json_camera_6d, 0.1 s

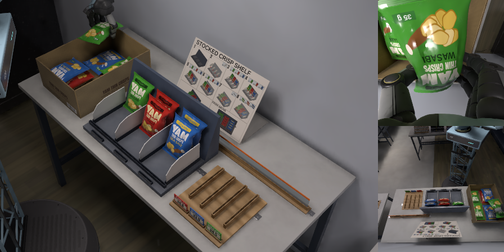R -396 -461 2255, 0 69 72, -70 -52 49, 77, tips 0 -53 176, 30 47 178, 0 48 178, -30 47 178. Base. Camera 1472, 0 -70 -72
{"arm": {"position": [-0.396, -0.461, 2.255], "rotation": [-0.713, 0.506, -0.486, -0.701, -0.519, 0.489], "gripper": 0.077, "thumb": [0.000, -0.053, 0.176], "index": [0.030, 0.047, 0.178], "middle": [0.000, 0.048, 0.178], "ring": [-0.030, 0.047, 0.178]}, "base": [0.000, 0.000, 0.000]}

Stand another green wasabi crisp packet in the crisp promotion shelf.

{"arm": {"position": [-0.397, -0.466, 2.250], "rotation": [-0.713, 0.501, -0.490, -0.701, -0.515, 0.494], "gripper": 0.075, "thumb": [0.000, -0.051, 0.177], "index": [0.030, 0.046, 0.178], "middle": [0.000, 0.046, 0.178], "ring": [-0.030, 0.046, 0.178]}, "base": [0.000, 0.000, 0.000]}
